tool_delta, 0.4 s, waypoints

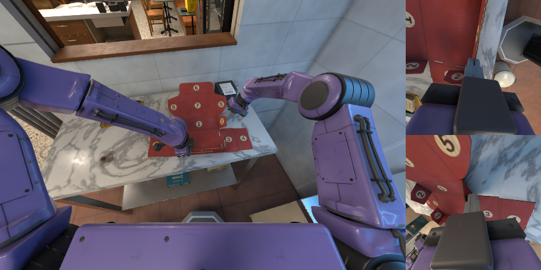R 125 550 495, -46 89 -3, 89 46 6, 0. L -69 547 293, 12 98 18, 7 18 -98, 3. Base. Head 0 55. Camera 612, 0 82 57, 100 0 0

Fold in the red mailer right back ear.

R501459520454500500501 L501500500499500502497 B500500500
